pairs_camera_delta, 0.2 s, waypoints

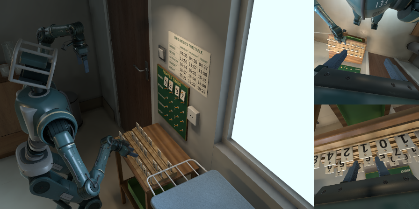R -139 287 1683, 64 39 66, -48 -48 74, 48. L -403 -210 1537, 2 83 55, -50 -47 73, 110. Camera 1930, -2 -83 -55

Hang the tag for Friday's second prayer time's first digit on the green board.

R: position x=+0 y=+17 z=+11 | L: position x=+0 y=+0 z=+0
